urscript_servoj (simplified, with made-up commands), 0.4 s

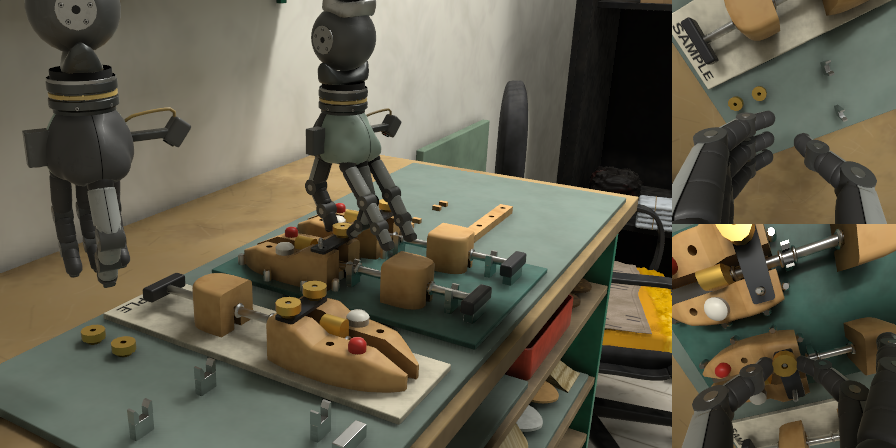R joints 99 3 -116 82 -66 12 1, 540 13 987, 0 0 -100, -98 20 0, 20, tips 0 -19 145, 23 93 137, 0 19 146, -23 96 135. L joints 105 44 -118 81 -74 13 98, 597 351 1038, 0 0 -100, -88 47 0, 20, tips 0 19 145, 23 -18 147, 0 -18 147, -23 -18 147. Torso joints 849. Base. Camera 52 790 1320, 51 -79 -34, -84 -54 1
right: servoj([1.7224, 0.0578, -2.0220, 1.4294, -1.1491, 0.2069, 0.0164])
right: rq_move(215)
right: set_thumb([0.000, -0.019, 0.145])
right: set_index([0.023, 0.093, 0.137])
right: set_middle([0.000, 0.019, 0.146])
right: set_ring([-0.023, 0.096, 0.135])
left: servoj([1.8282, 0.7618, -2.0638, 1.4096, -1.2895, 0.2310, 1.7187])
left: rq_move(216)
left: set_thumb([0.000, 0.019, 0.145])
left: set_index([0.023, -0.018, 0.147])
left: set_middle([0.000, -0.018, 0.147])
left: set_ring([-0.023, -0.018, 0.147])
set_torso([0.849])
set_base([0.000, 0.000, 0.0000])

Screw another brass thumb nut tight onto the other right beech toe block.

right: servoj([1.6445, 0.0834, -1.9002, 1.3965, -1.2625, 0.1244, 0.9127])
right: rq_move(245)
right: set_thumb([0.000, -0.009, 0.142])
right: set_index([0.023, 0.089, 0.140])
right: set_middle([0.000, 0.003, 0.140])
right: set_ring([-0.023, 0.087, 0.141])
left: servoj([1.8289, 0.7626, -2.0637, 1.4108, -1.2900, 0.2307, 1.7191])
left: set_middle([0.000, -0.017, 0.147])
set_base([0.000, 0.000, 0.0001])
